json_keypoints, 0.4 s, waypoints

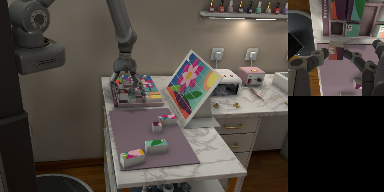R 455 -111 115, 0 0 -100, 82 -57 0, 33, tips 0 -29 175, 30 95 176, 0 27 178, -30 95 177. Base. Camera -403 -1050 717, 66 61 -44, 70 -71 6
{"arm": {"points": [455.0, -110.8, 234.7, 433.4, -96.1, 114.7, 476.6, -126.1, 114.8], "thumb": [0.0, -29.4, 175.5], "index": [30.3, 94.8, 176.0], "middle": [0.0, 26.5, 177.7], "ring": [-30.3, 94.6, 176.6]}, "base": [0.0, 0.0, 0.000]}

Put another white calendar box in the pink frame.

{"arm": {"points": [481.3, -76.2, 217.5, 466.6, -65.1, 97.5, 497.8, -86.8, 97.6], "thumb": [0.0, -21.7, 173.6], "index": [30.3, 95.0, 175.9], "middle": [0.0, 13.2, 173.9], "ring": [-30.3, 94.5, 176.7]}, "base": [0.1, 0.0, 0.000]}
